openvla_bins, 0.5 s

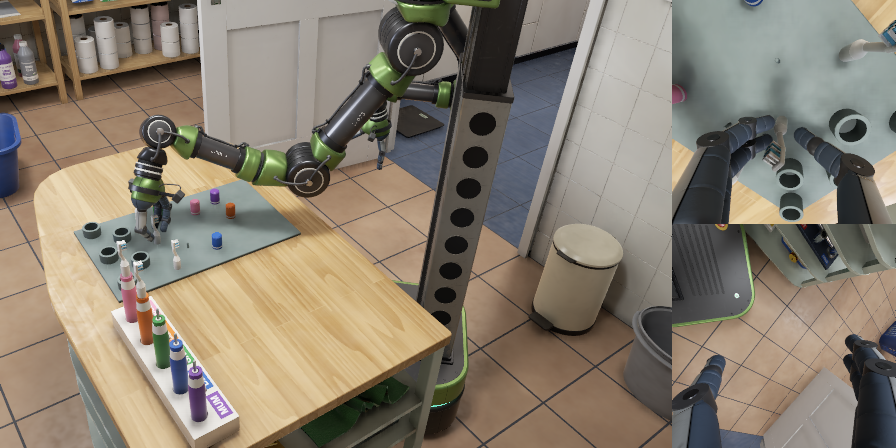R 73 -215 2070, -42 70 57, -90 -41 -16, 126, tips 0 -75 146, 12 74 147, -12 74 147. L -418 14 1521, -4 77 64, -32 60 -73, 21, tips 0 20 145, 12 -19 146, -12 -19 146. Base. Camera 1806, 6 -80 -59

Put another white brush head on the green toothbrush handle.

128 128 128 128 128 128 255 128 128 128 128 128 128 128 128 128 128 134 132 128 128 127 41 128 129 129 128 127 129 128 128 128 128 128 128
